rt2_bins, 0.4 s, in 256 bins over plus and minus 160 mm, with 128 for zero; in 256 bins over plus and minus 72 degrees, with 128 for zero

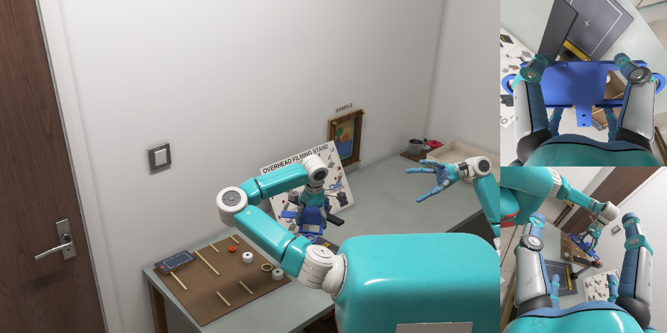R 391 -106 405, -28 96 -7, 96 28 1, 126, tips 0 -73 123, 72 0 123, 0 72 123, -72 0 123. L 419 240 267, 23 -2 -97, -82 -54 -18, 108, tips 0 62 124, 61 0 124, 0 -60 124, -59 0 124. Base. Camera -1064 450 1253, 88 0 -47, -1 -100 -3

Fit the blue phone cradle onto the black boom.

0 128 128 128 128 128 128 0 128 128 128 128 128 128 128 128 128 128 128 128 138 92 134 131 135 100 67 128 128 128 128 128 128 127 128 128 128 128 128 128 128 128
